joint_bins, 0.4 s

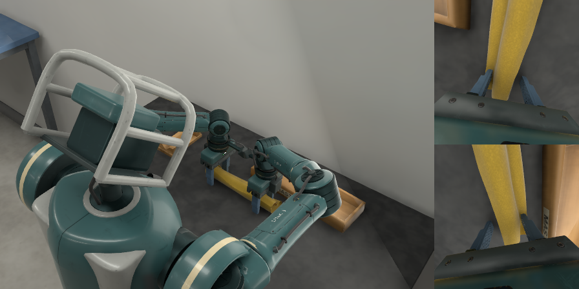R joints 92 7 -115 68 -77 68 -30, 524 -19 17, 0 1 -100, 100 -3 0, 60. L joints 72 30 -81 78 75 -87 -44, 530 158 16, -1 1 -100, -100 3 1, 60. Torso joints 414. Base. Camera -323 -525 1050, 60 48 -64, 63 -78 1

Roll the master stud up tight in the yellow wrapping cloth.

128 128 128 128 128 128 128 139 128 128 128 128 128 128 128 138 128 128 128 128
